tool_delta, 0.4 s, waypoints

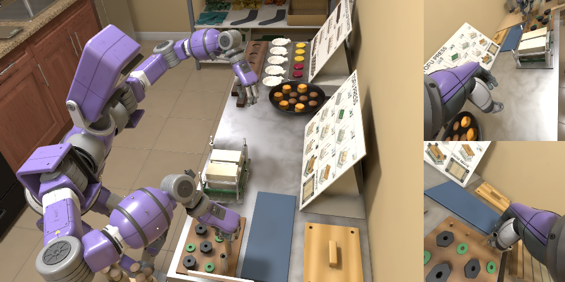R -43 844 582, 0 100 0, 97 0 -23, 6, tips 15 31 124, 16 59 126, 6 44 66, -10 41 58. L 48 785 1141, 0 100 -1, -52 1 85, 42, tips 15 -18 125, 23 -76 125, 6 -75 126, -10 -40 66. Base. Camera 936, -7 65 76, 99 10 0

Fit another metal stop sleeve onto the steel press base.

R559498450500500491494t501508498i501493498m500500500r500499500 L500500500500500500501t500500500i500500500r500500499
